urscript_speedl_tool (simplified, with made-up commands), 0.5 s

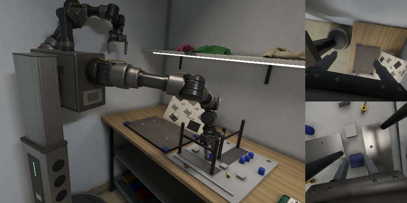R 346 534 851, 13 98 -16, -78 0 -63, 47. L -241 45 1297, 0 100 0, 83 0 55, 110. Base. Camera 573, 2 29 96, 100 -6 0

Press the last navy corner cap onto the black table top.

right: speedl(in_tool([-0.001, 0.000, 0.001, 0.00, 0.00, 0.00]), a=5)
right: rq_move(190)
left: speedl(in_tool([0.000, 0.000, 0.000, 0.00, 0.00, 0.00]), a=5)
left: rq_move(0)
set_base([0.000, 0.000, 0.000])
